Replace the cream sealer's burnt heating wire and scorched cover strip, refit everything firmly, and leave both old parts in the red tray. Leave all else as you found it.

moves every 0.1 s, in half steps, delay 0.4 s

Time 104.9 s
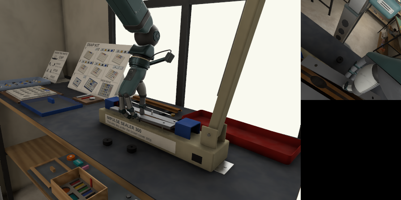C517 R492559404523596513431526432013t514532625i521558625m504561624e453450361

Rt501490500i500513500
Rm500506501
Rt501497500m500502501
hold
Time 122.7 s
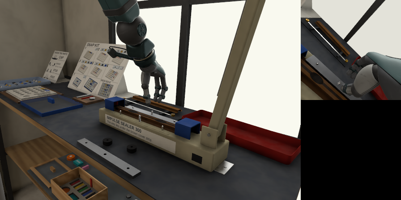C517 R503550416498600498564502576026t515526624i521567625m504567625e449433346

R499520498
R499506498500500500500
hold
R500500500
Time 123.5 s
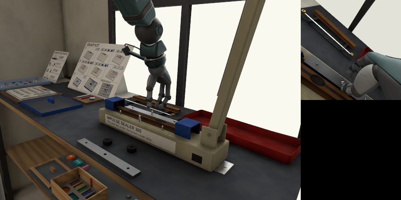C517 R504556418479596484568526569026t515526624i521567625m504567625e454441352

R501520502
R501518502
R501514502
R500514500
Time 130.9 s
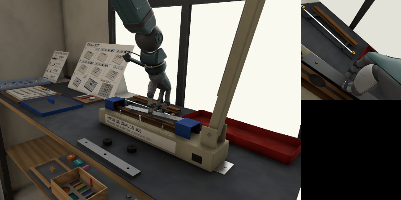C517 R504561418479597484568526569013t515530625i521557624m504560625e456444354

Rt501497500i500508501
Rt501500500m500503501
Rm500502501
Ri500501500
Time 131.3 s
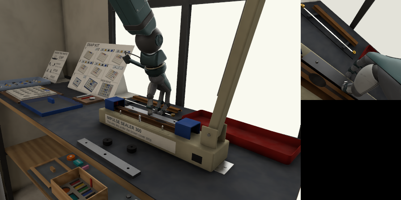C517 R504562418479597484568526569019t514527625i521560625m504563624e456444354

Rt500501500
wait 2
R497490499
R497480499
R497482499
hold
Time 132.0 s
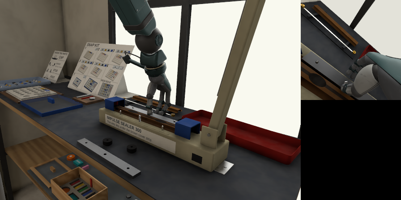C517 R504562418479597484568526569026t515526625i521567625m504567625e456444354

hold
hold
R501506502
R503512501
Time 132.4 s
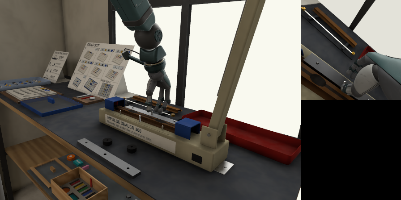C517 R504559418479597484568526569026t515526625i521567625m504567625e455443353

R501514502
R501512502
R500512500
R500512500
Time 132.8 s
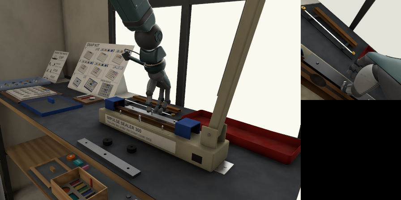C517 R504560418479597484568526569026t515526625i521567625m504567625e455443353

R500508500
hold
hold
R497506495
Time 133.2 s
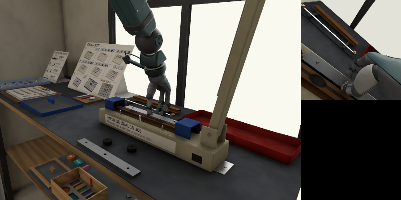C517 R504562418479597484568526569026t515526625i521567625m504567625e456445354

R493506493t500501500
R493506493t500501500
hold
R501506502
R505506504t500497500
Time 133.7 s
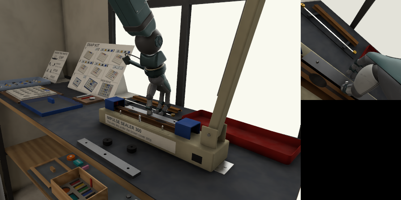C517 R504563418479597484568526569025t515527624i521567625m504567625e456445354

R504502502
R500500500t500499500
hold
hold
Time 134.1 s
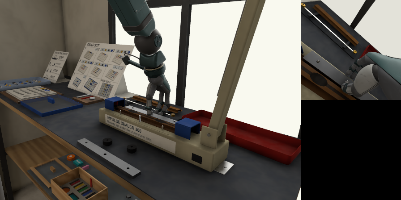C517 R504563418479597484568526569025t515527624i521567625m504568625e456445354

hold
Rt500504500i500495500m500495500
hold
Rt500504500i500495500m500494500
Rt500505500i500495500m500497500
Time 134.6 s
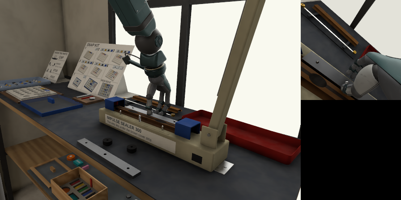C517 R504562418479597484568526569026t515526624i521567625m504568625e456445354

Ri500495500m500500499
Rt500506500i500495500m500500499
Rt500501500i500495500
Rt500504499i500498499m500499500
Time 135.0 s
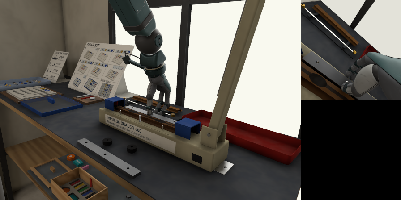C517 R504562418479597484568526569020t515527624i521562625m504563626e456445354

Rt500509498i499495498m500497500
Rt501514496i499493497m500496499
hold
Rm500496498
hold
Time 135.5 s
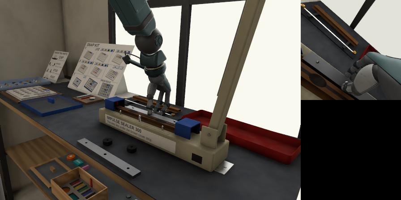C517 R504562418479597484568526569017t515528625i522558626m504563625e456445354

hold
R500500500
R500498500
R501494502
hold
R500494500
hold
R503496501t501513496
hold
